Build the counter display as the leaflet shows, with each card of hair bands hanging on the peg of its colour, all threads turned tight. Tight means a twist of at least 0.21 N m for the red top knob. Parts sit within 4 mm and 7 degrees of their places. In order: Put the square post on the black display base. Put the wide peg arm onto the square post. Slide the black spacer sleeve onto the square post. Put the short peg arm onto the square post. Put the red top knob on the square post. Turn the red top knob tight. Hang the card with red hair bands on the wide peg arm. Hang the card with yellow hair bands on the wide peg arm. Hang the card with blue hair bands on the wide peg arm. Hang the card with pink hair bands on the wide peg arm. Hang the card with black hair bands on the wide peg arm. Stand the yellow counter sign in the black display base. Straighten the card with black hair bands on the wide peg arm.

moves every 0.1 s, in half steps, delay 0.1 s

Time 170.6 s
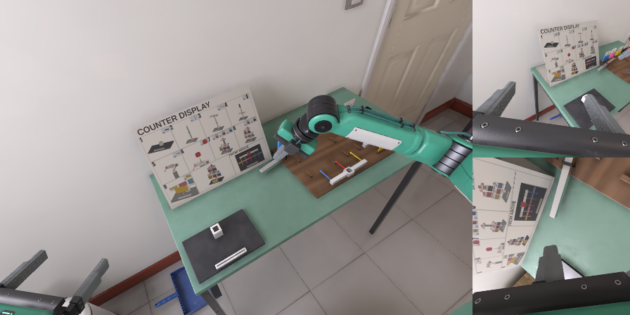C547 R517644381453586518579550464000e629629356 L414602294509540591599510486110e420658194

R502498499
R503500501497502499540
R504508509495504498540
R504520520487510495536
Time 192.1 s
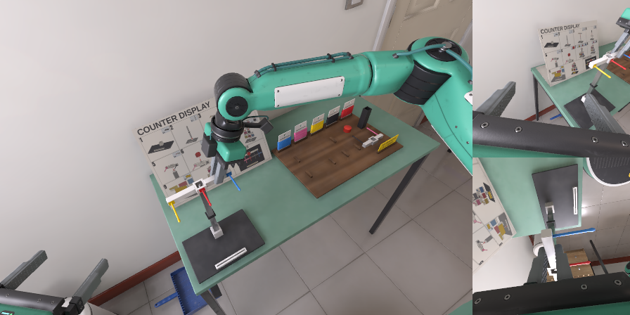C547 R475617343470594484547501412013e585567360 L414602293509540591599510486110e420658194

R502556499e498524505
R502572499e496532506
R504580498e494540507
R504582498e494544507
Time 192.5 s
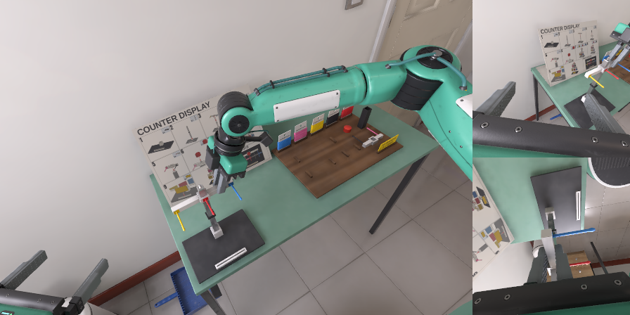C547 R475627343470594484547501412013e585572361 L414602294509540591599510486110e420658194

R502568499e493538505
R502552499e497530503
R504534498e496522502
R504522498e494516501
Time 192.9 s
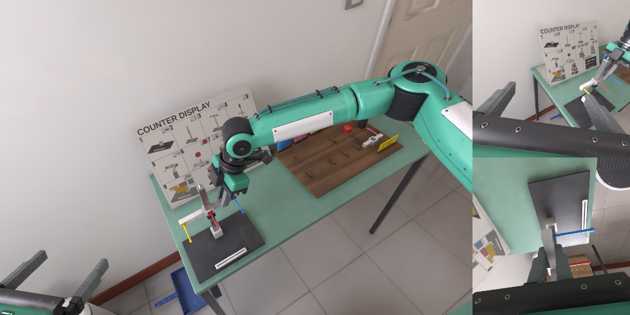C547 R475644343470594484547500412013e584580362 L414602294509540591599510486110e420658194

Re498510501
R502500499
hold
hold
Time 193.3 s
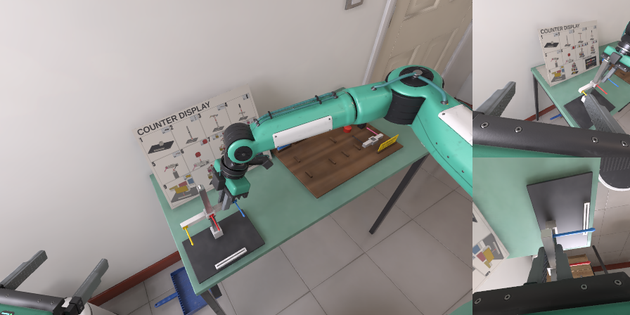C547 R475647343470594484547501412013e584582362 L414602293509540591599510486110e420658194

R502500499500500500517
hold
hold
hold
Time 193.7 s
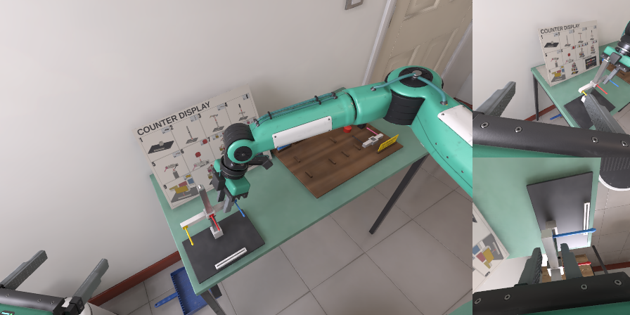C547 R475648343470594484547500412030e584582362 L414602294509540591599510486110e420658194

R506490499
R510478502
R519462509501498502500
R538446521504494500500e537470504
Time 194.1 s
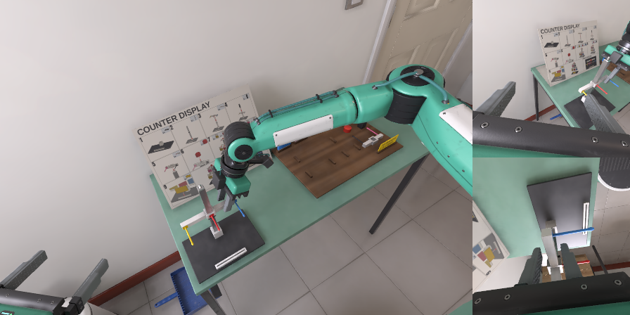C547 R476646343470594484547500412030e585581362 L414602294509540591599510486110e420658194

R562446536509488500515e557468505
R589464553516478502500e582480507
R605486565519472503500e597496507
R613496572520468500500e600504504
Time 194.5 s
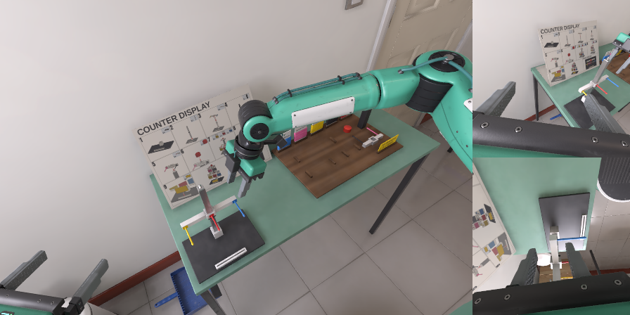C547 R488636351470595488555507417045e598575364 L414602293509540591599510486110e420658194

R614500574522466499500e598506498
R614500574523466498500e602506492
R616500573523466497500e599506487
R616502573523466497500e595508482
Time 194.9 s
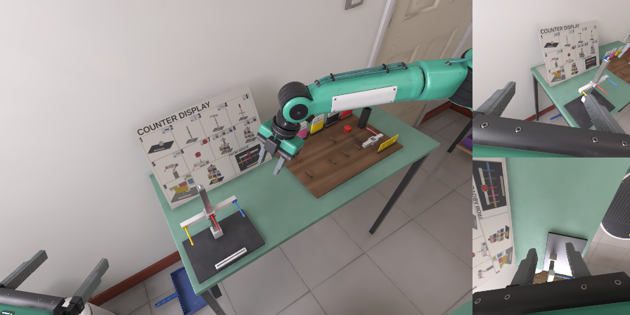C547 R512636367472596496574519435045e621576363 L414602294509540591599510486110e420658194

R614502574522466495500e589508478
R614500574522466495500e589512474
R614498574522466495500e581510471
R616500573521466493500
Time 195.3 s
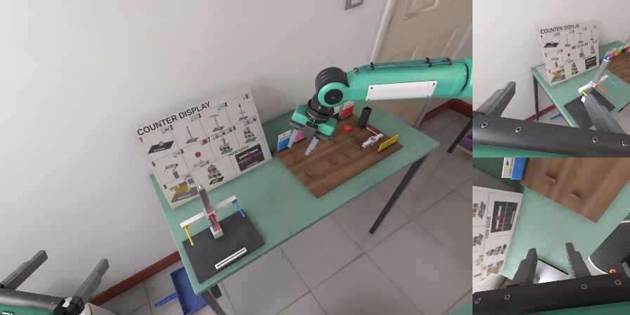C547 R536636383474596505588526460045e642578358 L414602294509540591599510486110e420658194

R614500574523466492500
R614500574523466492500
R614500574520466491500e556510469
R614500574519466489500e550508469
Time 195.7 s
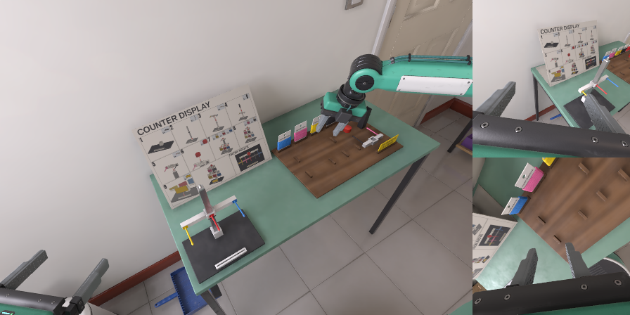C547 R561637399476596514596525488045e658581351 L414602294509540591599510486110e420658194

R613500572521466488500e545510469
R613500572521468488500e540512471
R612498575521468488500e534510474
R611498573520466487500e529508476
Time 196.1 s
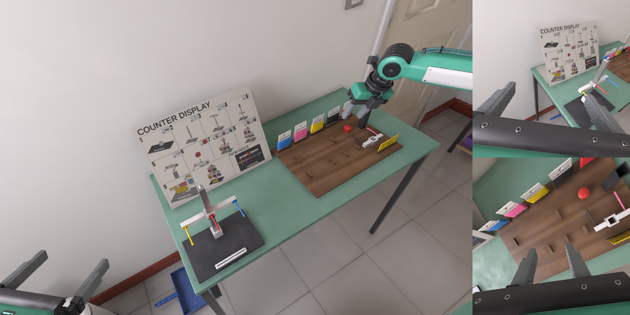C547 R586637415479595522597518516045e669583343 L414602294509540591599510486110e420658194

R609506572520468487500e522510481
R600516572518470487500e511508491
R577532566515476489500
R547548558511484491500
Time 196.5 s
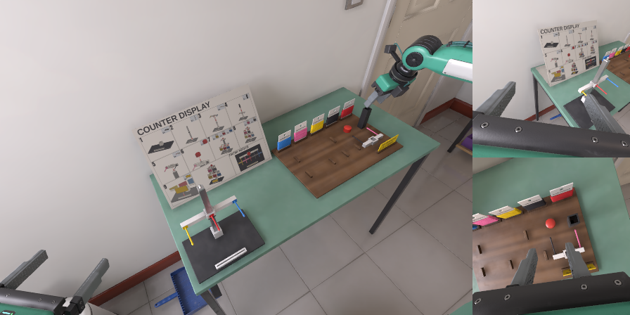C547 R609639431481593530591506540045e674585339 L414602294509540591599510486110e420658194

R520554541507490495500
R502544525
R496528511502498499500
R496512502
